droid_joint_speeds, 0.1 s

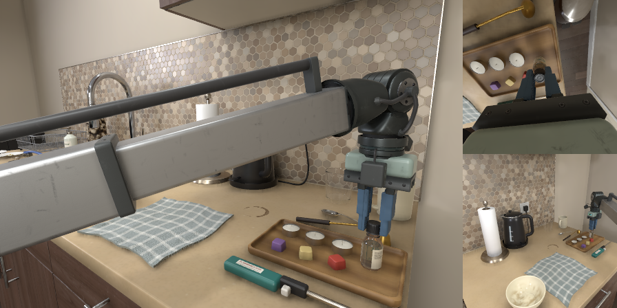R joints -12 102 243 272 0 -102 151, 1022 199 86, 0 0 -100, 64 -76 0, 23. Camera 724 -178 291, 14 97 -19, 99 -14 -2

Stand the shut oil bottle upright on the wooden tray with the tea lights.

[0.00, 0.00, 0.000, 0.000, 0.00, 0.00, 0.00, 0.48]
